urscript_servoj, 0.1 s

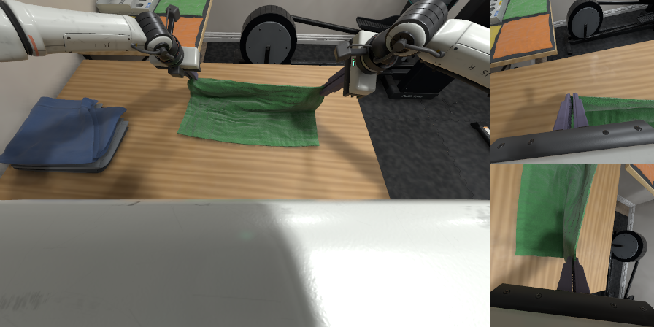R joints 76 54 -80 100 -113 66 -39, 586 -245 928, 46 14 -88, 89 -7 45, 3. L joints 95 27 -119 73 -108 42 55, 702 184 890, 57 -5 -82, -10 -100 -1, 6. Torso joints 375. Base. Head 0 63. Camera 133 0 1323, 45 0 -89, 0 -100 0
servoj([1.3307, 0.9415, -1.3903, 1.7490, -1.9687, 1.1497, -0.6827]) # right
rq_move(248) # right
servoj([1.6654, 0.4704, -2.0704, 1.2682, -1.8832, 0.7325, 0.9593]) # left
rq_move(243) # left
set_torso([0.375])
set_base([0.000, 0.000, 0.0000])
set_head([-0.0006, 1.0994])

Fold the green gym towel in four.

servoj([1.3233, 0.9588, -1.3907, 1.7832, -1.9855, 1.1450, -0.6618]) # right
servoj([1.6938, 0.4992, -2.0817, 1.3372, -1.9002, 0.7517, 0.9469]) # left
rq_move(241) # left
set_head([-0.0005, 1.0980])
